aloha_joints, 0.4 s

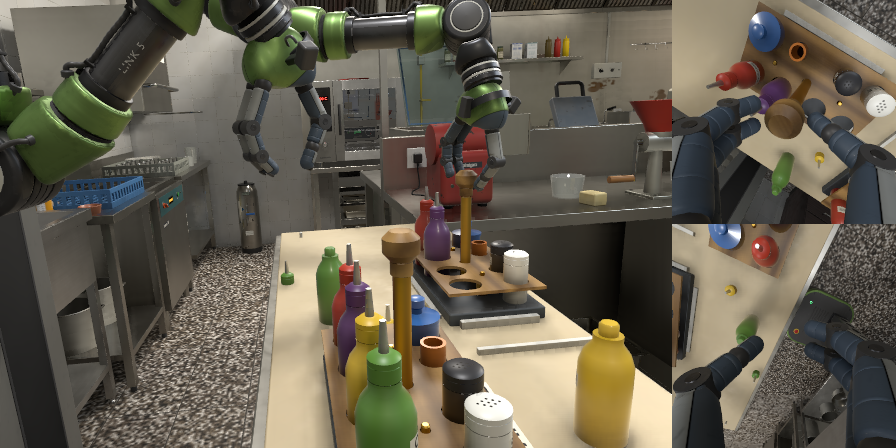R joints 7 -5 140 22 -100 155, 416 -222 1183, 0 0 -100, -88 -47 0, 38, tips 0 -28 145, 12 27 147, -12 26 146. L joints -22 58 30 17 -72 131, 718 -37 1123, -10 27 -96, 35 -89 -29, 43, tips 0 31 145, 12 -29 147, -12 -29 147. Torso joints 827. Base. Camera 415 -814 1238, 9 97 -23, 99 -11 -5
[-0.385, 1.018, 0.528, 0.295, -1.263, 2.279, 0.34, 0.000, 0.031, 0.145, 0.012, -0.029, 0.147, -0.012, -0.029, 0.147, 0.124, -0.094, 2.450, 0.386, -1.740, 2.713, 0.30, 0.000, -0.028, 0.145, 0.012, 0.027, 0.147, -0.012, 0.026, 0.146, 0.827, 0.000, 0.000, 0.000]

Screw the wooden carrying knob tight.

[-0.386, 1.015, 0.532, 0.102, -1.135, 2.877, 0.34, 0.000, 0.030, 0.146, 0.012, -0.029, 0.147, -0.012, -0.029, 0.147, 0.124, -0.094, 2.450, 0.386, -1.740, 2.713, 0.30, 0.000, -0.028, 0.145, 0.012, 0.027, 0.147, -0.012, 0.027, 0.147, 0.827, 0.000, 0.000, 0.000]
